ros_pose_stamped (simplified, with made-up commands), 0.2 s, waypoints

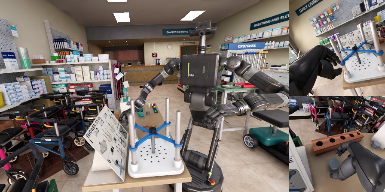R 486 -425 61, 42 0 -91, -1 -100 0, 57, tips 15 11 124, 24 83 125, 7 83 125, -10 41 66, -21 39 60. L 460 201 249, 27 -54 -80, -72 45 -54, 13, tips 15 -33 124, 21 -60 125, 4 -60 125, -12 -61 121, -28 -63 110. Base. Camera 1100 361 552, -72 -64 -26, -66 75 -4
right_pose: {position: {x: 0.4857, y: -0.4253, z: 0.0612}, orientation: {x: -0.976, y: 0.006, z: -0.216, w: 0.001}}
right_gripper: {position: 0.0572}
right_thumb: {thumb_x: 0.0152, thumb_y: 0.0105, thumb_z: 0.1240}
right_index: {index_x: 0.0240, index_y: 0.0826, index_z: 0.1251}
right_middle: {middle_x: 0.0067, middle_y: 0.0829, middle_z: 0.1253}
right_ring: {ring_x: -0.0097, ring_y: 0.0405, ring_z: 0.0657}
right_little: {little_x: -0.0209, little_y: 0.0392, little_z: 0.0595}
left_pose: {position: {x: 0.4599, y: 0.2008, z: 0.2487}, orientation: {x: -0.421, y: 0.850, z: -0.316, w: 0.000}}
left_gripper: {position: 0.0127}
left_thumb: {thumb_x: 0.0146, thumb_y: -0.0326, thumb_z: 0.1243}
left_index: {index_x: 0.0210, index_y: -0.0603, index_z: 0.1255}
left_middle: {middle_x: 0.0041, middle_y: -0.0603, middle_z: 0.1254}
left_ring: {ring_x: -0.0124, ring_y: -0.0609, ring_z: 0.1211}
left_little: {little_x: -0.0278, little_y: -0.0628, little_z: 0.1095}
base: {forward: 0.0000, left: 0.0000, turn_left: 0.000}

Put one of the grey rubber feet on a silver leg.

right_pose: {position: {x: 0.4855, y: -0.4266, z: 0.0514}, orientation: {x: -0.976, y: 0.004, z: -0.216, w: 0.002}}
right_gripper: {position: 0.0474}
right_thumb: {thumb_x: 0.0152, thumb_y: 0.0165, thumb_z: 0.1240}
right_index: {index_x: 0.0240, index_y: 0.0776, index_z: 0.1251}
right_middle: {middle_x: 0.0067, middle_y: 0.0779, middle_z: 0.1253}
right_ring: {ring_x: -0.0097, ring_y: 0.0405, ring_z: 0.0656}
right_little: {little_x: -0.0211, little_y: 0.0393, little_z: 0.0593}
left_pose: {position: {x: 0.4594, y: 0.2015, z: 0.2479}, orientation: {x: -0.421, y: 0.850, z: -0.316, w: 0.000}}
left_gripper: {position: 0.0128}
left_thumb: {thumb_x: 0.0148, thumb_y: -0.0328, thumb_z: 0.1243}
left_index: {index_x: 0.0210, index_y: -0.0601, index_z: 0.1257}
left_middle: {middle_x: 0.0041, middle_y: -0.0604, middle_z: 0.1255}
left_ring: {ring_x: -0.0124, ring_y: -0.0601, ring_z: 0.1218}
left_little: {little_x: -0.0277, little_y: -0.0628, little_z: 0.1096}
base: {forward: 0.0000, left: 0.0001, turn_left: 0.000}
